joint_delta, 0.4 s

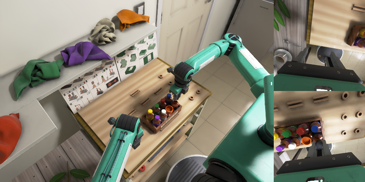R joints 93 33 -86 120 -85 94 -93, 455 -81 148, 0 -1 -100, 1 -100 1, 23. L joints 133 68 -124 133 106 -85 60, 407 306 183, 0 0 -100, 1 -100 0, 80. Torso joints 554. Base. Camera 163 466 953, 47 -40 -79, -68 -74 -3

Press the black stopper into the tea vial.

R498487500498498497510489
